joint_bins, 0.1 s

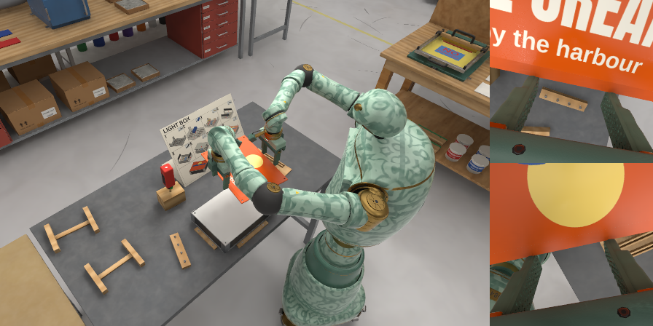R joints 108 17 -94 103 -110 107 0, 399 -26 306, -2 -2 -100, 77 -63 -1, 66. L joints 110 25 -104 77 -110 106 -113, 547 152 308, 1 3 -100, -77 63 1, 66. Torso joints 393. Base. Camera 274 948 1305, 15 -66 -73, -96 -28 5

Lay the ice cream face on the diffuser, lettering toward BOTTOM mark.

128 128 128 128 128 128 128 154 128 128 128 129 128 128 128 152 128 130 129 130
